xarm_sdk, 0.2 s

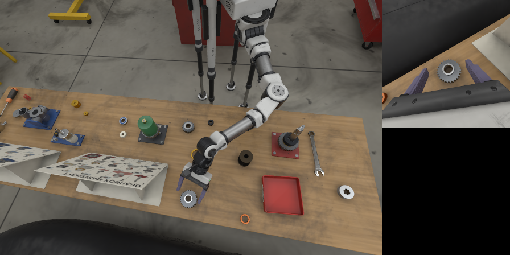R 829 -529 870, 51 -57 -64, -75 -66 -1, 90. Base. Camera 943 -468 1715, -43 5 -90, 32 94 -10
arm.set_servo_cartesian([829.0, -529.5, 870.4, -179.1, -50.2, -49.3])
arm.set_gripper_position(697)
base.move(0.0, 0.0, 0.0)

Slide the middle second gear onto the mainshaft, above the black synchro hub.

arm.set_servo_cartesian([830.3, -529.9, 865.4, -179.1, -50.3, -49.2])
